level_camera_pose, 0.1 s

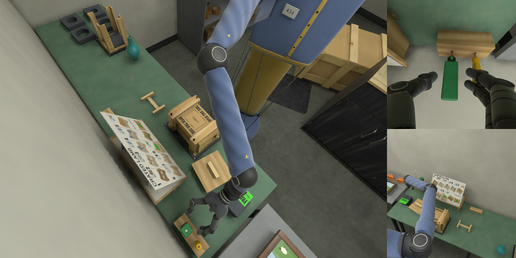R 66 875 -39, -59 64 -49, 64 1 -77, 62, tips 0 -43 177, 15 42 178, -15 41 178. Base. Camera 1059, 6 90 43, 100 -6 0
R516719240441564451564501423062t500500500i500500500m500500500 B500500500

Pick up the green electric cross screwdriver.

R516719240441564451565501424062
